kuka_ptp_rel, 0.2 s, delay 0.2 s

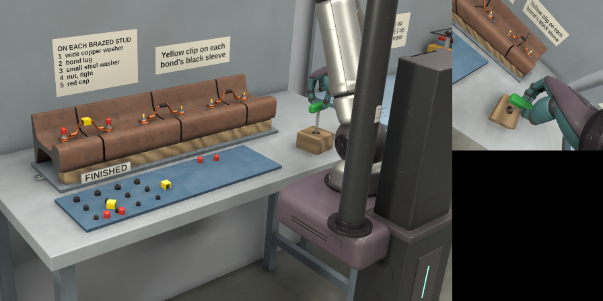R joints 6 26 -52 107 68 57 -100, 434 -265 943, 0 0 -100, 99 13 0, 15, tips 15 32 125, 23 62 125, 6 62 125, -10 43 56, -22 42 51. Torso joints 606. Base. Camera -711 1003 1539, 71 -57 -41, -61 -79 4

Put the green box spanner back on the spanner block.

GRIP(33.2)
SET_thumb({thumb_x -0.1, thumb_y -10.5, thumb_z 0.3})
SET_index({index_x 0.1, index_y 9.7, index_z 0.2})
SET_middle({middle_x 0.0, middle_y 9.8, middle_z 0.3})
SET_ring({ring_x 0.2, ring_y -1.3, ring_z 2.3})
